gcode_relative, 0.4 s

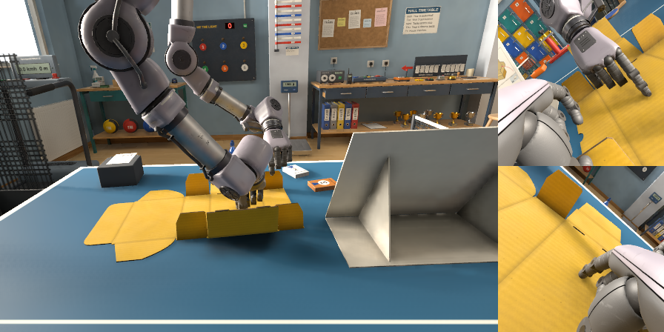R 86 -64 13, 0 1 -100, 14 99 1, 71, tips 15 -12 123, 26 105 125, 5 43 74, -11 40 66, -27 38 59. L 206 51 66, -3 -23 -97, 13 96 -23, 22, tips 15 -22 108, 23 -75 110, 5 -43 74, -11 -40 66, -27 -38 59. Base. Camera -50 -731 401, 21 91 -35, 97 -24 -4

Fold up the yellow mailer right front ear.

T1 G91 G1 X0.0 Y0.0 Z0.0 A0.0 B0.0 C0.0 S56.4
T2 G91 G1 X-4.5 Y-35.9 Z-25.2 A1.9 B-0.3 C-0.1 S24.5
T2 M100 (thumb) -0.4 2.9 0.0
